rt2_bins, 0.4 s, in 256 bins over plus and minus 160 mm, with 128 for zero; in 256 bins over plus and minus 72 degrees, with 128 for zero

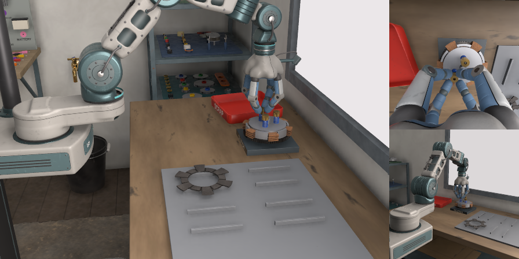R 675 68 112, 0 0 -100, -68 -73 0, 19, tips 0 -18 157, 19 0 157, 0 19 157, -19 0 157. Base. Camera 355 -1121 582, 9 91 -41, 99 -11 -2

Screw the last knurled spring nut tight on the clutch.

0 128 128 129 128 128 217 216 128 127 128 129 128 128 128 129 128 126 128 128 128 128 128
